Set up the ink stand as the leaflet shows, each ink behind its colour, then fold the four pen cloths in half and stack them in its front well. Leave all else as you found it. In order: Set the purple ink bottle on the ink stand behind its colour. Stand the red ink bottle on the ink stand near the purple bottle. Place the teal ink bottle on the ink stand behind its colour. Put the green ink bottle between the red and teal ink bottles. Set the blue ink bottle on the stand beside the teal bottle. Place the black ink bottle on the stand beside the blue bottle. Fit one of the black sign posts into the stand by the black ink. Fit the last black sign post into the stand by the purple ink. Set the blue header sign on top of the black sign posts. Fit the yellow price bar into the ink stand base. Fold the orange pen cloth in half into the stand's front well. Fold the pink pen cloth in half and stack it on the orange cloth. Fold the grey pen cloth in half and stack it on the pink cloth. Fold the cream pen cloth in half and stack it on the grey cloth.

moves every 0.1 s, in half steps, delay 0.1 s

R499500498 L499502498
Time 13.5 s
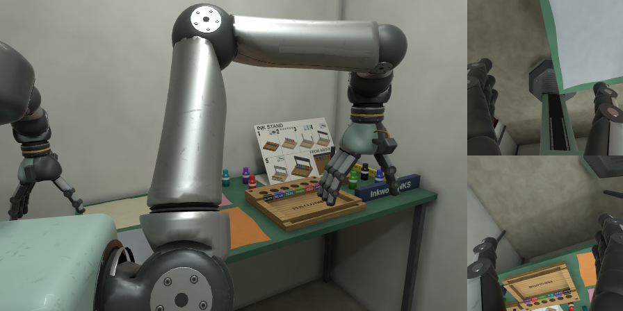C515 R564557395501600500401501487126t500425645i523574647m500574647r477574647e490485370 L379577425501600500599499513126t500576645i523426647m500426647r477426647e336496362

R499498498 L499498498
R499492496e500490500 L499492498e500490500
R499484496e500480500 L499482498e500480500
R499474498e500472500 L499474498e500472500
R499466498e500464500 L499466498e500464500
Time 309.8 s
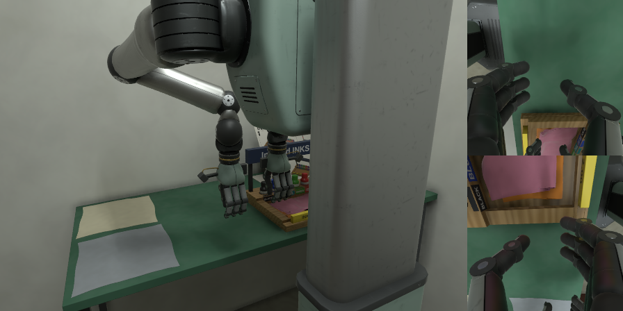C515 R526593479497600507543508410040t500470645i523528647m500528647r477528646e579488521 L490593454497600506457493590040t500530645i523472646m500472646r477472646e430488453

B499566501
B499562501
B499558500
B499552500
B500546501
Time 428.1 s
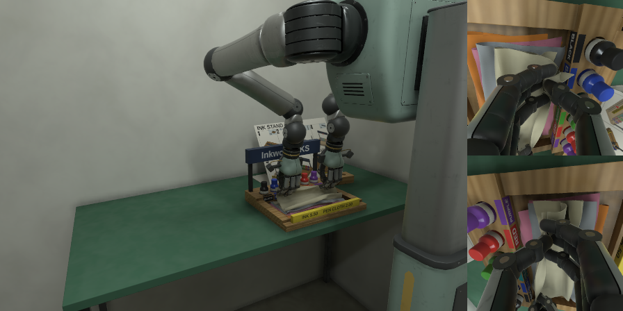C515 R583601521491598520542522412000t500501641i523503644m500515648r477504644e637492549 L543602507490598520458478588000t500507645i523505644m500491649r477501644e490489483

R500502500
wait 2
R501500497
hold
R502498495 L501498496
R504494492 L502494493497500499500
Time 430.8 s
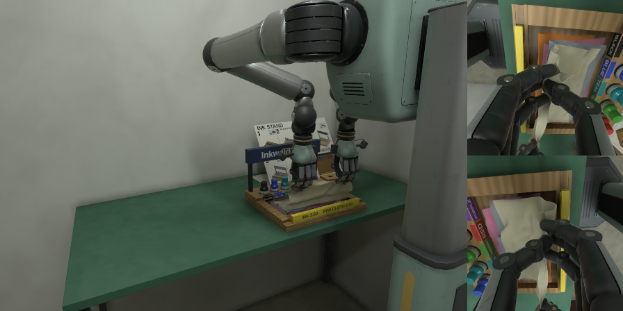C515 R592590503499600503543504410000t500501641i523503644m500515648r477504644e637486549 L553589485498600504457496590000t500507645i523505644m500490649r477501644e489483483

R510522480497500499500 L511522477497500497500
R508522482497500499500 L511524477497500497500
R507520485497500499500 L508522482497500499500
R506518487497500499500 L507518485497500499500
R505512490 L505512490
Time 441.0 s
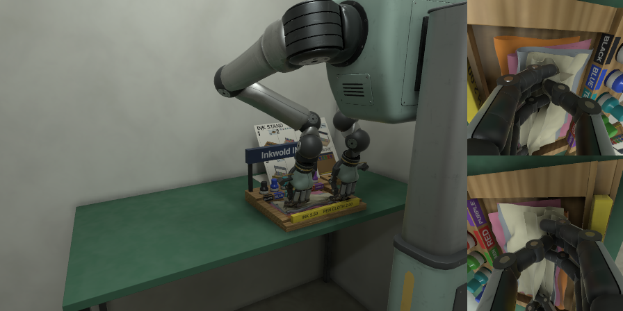C515 R590608508485594531540534415000t500501641i523503644m500515648r477504644e631506544 L548608495485594531460465585000t500507645i523505644m500490649r477501644e496502484

R501502497
hold
L501500497
R500496500499500498500 L501496497497502499500
R500490500497500499500 L501490497
R499484503495500498500 L499482498495500498500
R499478503494500496500 L501474497492500496500
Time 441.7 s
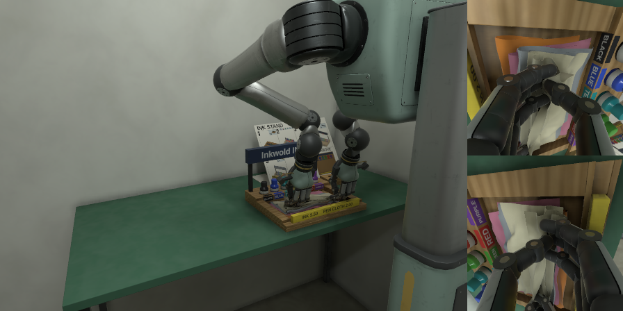C515 R590606508486594530540533415000t500501641i523503644m500515648r477504644e631505545 L548607495486594530460467585000t500507645i523505644m500490649r477501644e496501484

R499472503494500496500 L502468499492500496500
R499470503492500496500 L501468497490500497500
R498468501492500496500 L501466496490500497500
R499468498492500496500 L504466492492500494500
R502468495492500494500e505466509 L504468488492500496500
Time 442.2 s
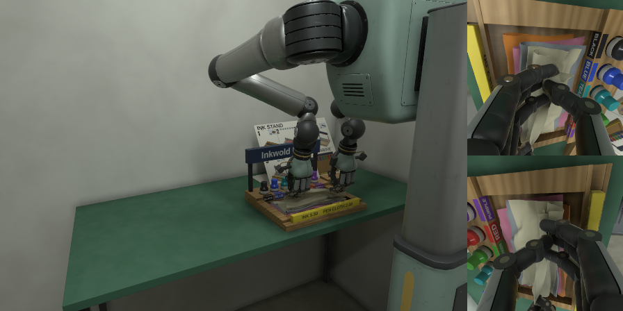C515 R589598508489597524541526413000t500501641i523503644m500515648r477504644e633498547 L549598494489597522459475588000t500507645i523505644m500490649r477501644e492494484

R504468492492500494500e495450510 L503468484492500496500
R503470490492500496500e488444507 L505468483492500496500e494466500
R502470489492500496500e495454504 L506470481492500496500e503456508
R502470489492500496500e503466503 L507468483492500496500e505448509
R504470488492500496500 L505468483490500497500e497454503
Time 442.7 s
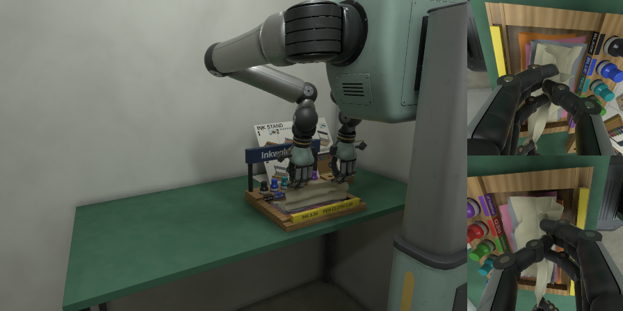C515 R590589506493598516542517411000t500501641i523503644m500515648r477504644e632486549 L550589490493599515458483589000t500507645i523505644m500490649r477501644e490485484

R504470488492500494500 L505470483490500497500
R502470489492500494500 L505470483492500496500
R502470489492500496500e504460501 L505470483492500496500e494486496
R503472490492500496500e500446500 L505470483492500496500e493478492
R503476490492500496500e499456498 L505474485494500496500e490476491
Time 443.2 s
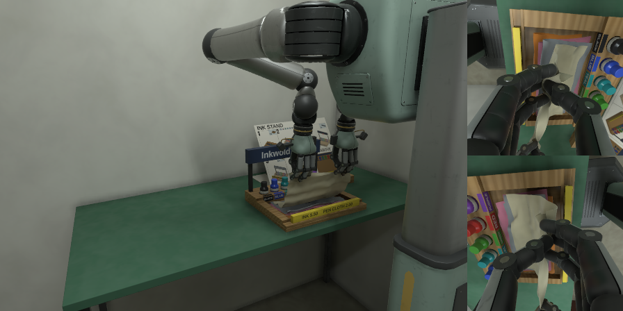C515 R590581504497600508543509410000t500502641i523503644m500515648r477504644e633478549 L551580486496600508458492590000t500507645i523505644m500490649r477501644e489476483

R503480490495500498500 L504480488495500498500e494482494
R502486493497500499500 L503486490496500499500e499486498
R501490496497500499500 L502492493
L501496496
hold
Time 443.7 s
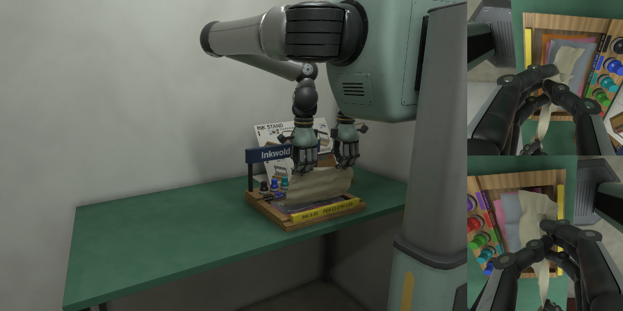C515 R591575502499600504543504410000t500502641i523503644m500515648r477504644e633471549 L552574483498600503458496591000t500507645i523505644m500490649r477501644e488472482

hold
hold
hold
R502498499 L502498499
R501484497e503482501 L501484497e497482497
R501468497e502466499 L501468497e495468498
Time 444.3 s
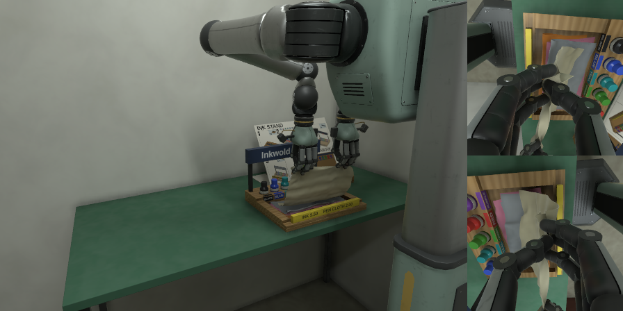C515 R591574502499600503543503410000t500502641i523503644m500515648r477504644e633471549 L552573483498600503458496591000t500507645i523505644m500490649r477501644e488471482

R499458498e502456499 L501458497e495458498
R501462497e503460501 L501462497e497460497
R501466497e503466501 L502468499e497464499
R502470499e503468501 L502470499e497466499
R500472500e500468500 L501472497e497468499
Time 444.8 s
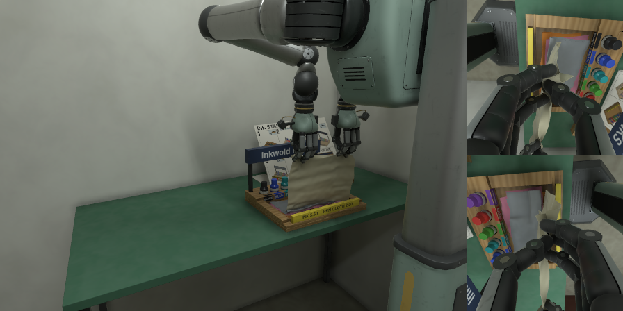C515 R591563502499600503543504410000t500502641i523503644m500515648r477504644e634461549 L552562483498600503458496591000t500507645i523505644m500490649r477501644e488462481

R499476498e499470503 L501474497e497470499
R501476496e499472503 L501476497e498470501
R501486497e500480500 L499486498500500500500e498478501
hold
hold
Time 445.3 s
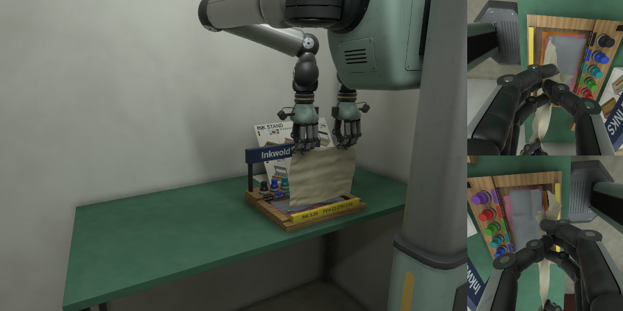C515 R591558502499600503543503410000t500502641i523503644m500515648r477504644e633454549 L552557483498600503458497591000t500507645i523505644m500490649r477501644e488454482

hold
hold
R501500497
hold
hold
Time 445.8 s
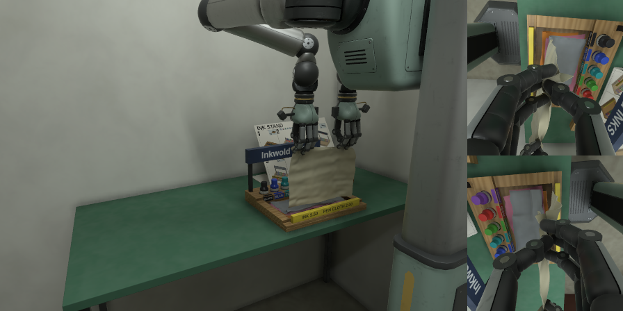C515 R591558502499600503543504410000t500502641i523503644m500515648r477504644e633454549 L552556483498600503458497591000t500507645i523505644m500490649r477501644e488454482

hold
hold
hold
hold
hold
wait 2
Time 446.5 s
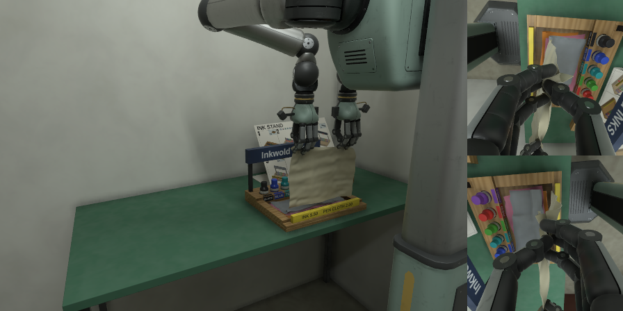C515 R591558502499600503543504410000t500502641i523503644m500515648r477504644e633454549 L552556483498600503458497591000t500507645i523505644m500490649r477501644e488454482

hold
hold
hold
L502502495497500499500
R499502498497500499500 L505502490
R499504498495500498500 L508502487497500497500
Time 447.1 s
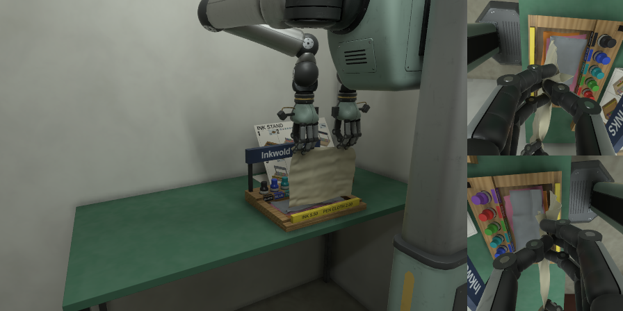C515 R591558502499600503543503410000t500502641i523503644m500515648r477504644e633454549 L552556483499600502458498591000t500507645i523505644m500490649r477501644e487454482

R500506500495502498500 L509502484495498498500
R500506500493502498500 L510502481493498498500
R499508498493500498500 L512504479492500496500
R499510498493500498500 L510510481494500496500
R498510501495500498500 L505518485
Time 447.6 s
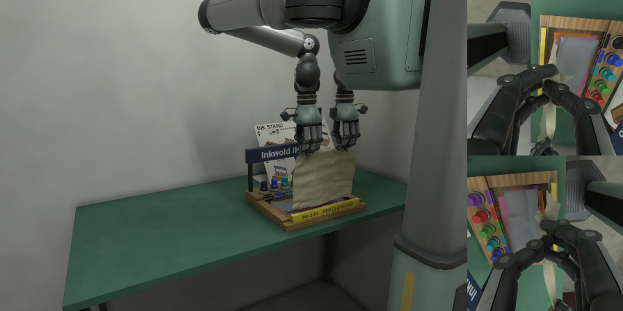C515 R591559502501600497542497409000t500502641i523503644m500515648r477504644e636455549 L555557478502600496457504590000t500507645i523505644m500490649r477501644e487456482

R497514503 L504522492497500499500
R497520503 L502524499
R497522503 L496520508500500500500
R498522505 L492512513503500501500
R495516510 L490504519
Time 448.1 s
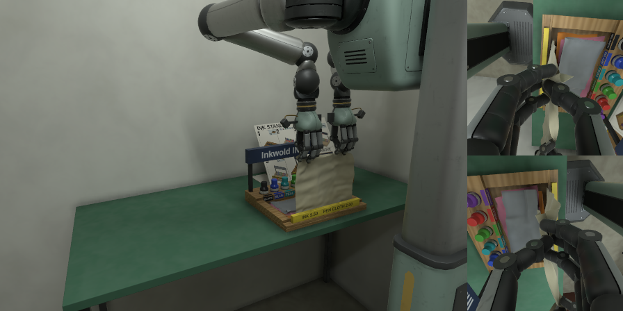C515 R590563503502600495542495410000t500502641i523503644m500515648r477504644e636458549 L555562478502600495457505590000t500507645i523505644m500490649r477501644e487461482

R493508515503500501500 L490502520503500501500
R492504518 L491502522503500501500
R492504520503500501500 L488504521503500501500
R492504520503500501500 L488504521503500501500
R492506520503500503500 L488504521
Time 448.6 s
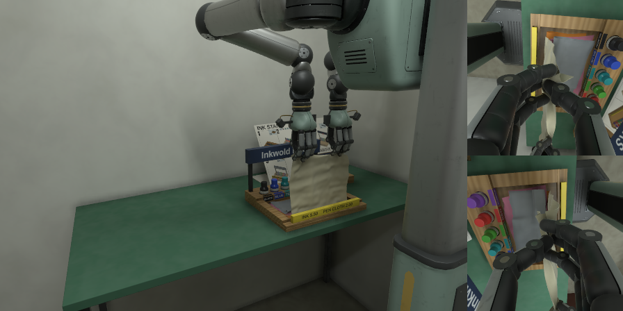C515 R588565508502600497542496410000t500502641i523503644m500515648r477504644e637459550 L552563485501600497457503590000t500507645i523505644m500490649r477501644e486460481

R493510515 L492508518503500501500
R494512513503500501500 L491512516
R494516513 L493516515503500501500
R493518511502500499500e498506501 L493518515e500502500
R495520510503500501500e494504500 L493520515503500501500e501502502
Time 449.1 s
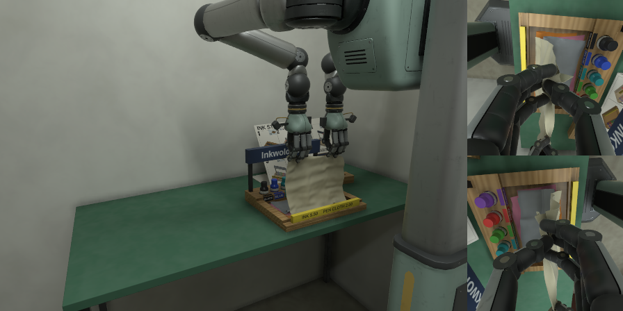C515 R585568513500600499542499409000t500502641i523503644m500515648r477504644e638461550 L549566490500600499457501590000t500507645i523505644m500490649r477501644e485461480

R495520510 L493520515
R495520510 L492520513
R495516510503500501500 L492516513503500501500
R495518510 L492518513
R495518510 L493518515
